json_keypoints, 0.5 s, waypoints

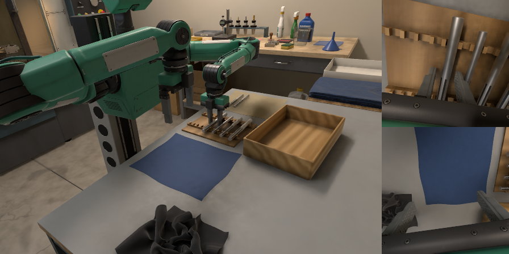R 438 -243 216, 0 0 -100, 0 100 0, 110. L 413 57 26, 0 -1 -100, 99 -14 0, 33. Base. Camera 799 -794 514, -45 76 -48, 87 48 -6
{"right": {"points": [438.4, -243.3, 335.7, 438.1, -308.1, 215.7, 438.1, -178.1, 215.8]}, "left": {"points": [413.0, 58.3, 146.3, 439.8, 53.6, 26.4, 387.0, 61.0, 26.2]}, "base": [0.0, 0.0, 0.000]}

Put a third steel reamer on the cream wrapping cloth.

{"right": {"points": [438.3, -243.3, 335.7, 438.1, -308.2, 215.7, 438.1, -178.2, 215.8]}, "left": {"points": [413.1, 58.9, 143.8, 423.7, 56.4, 23.9, 403.6, 59.2, 23.8]}}
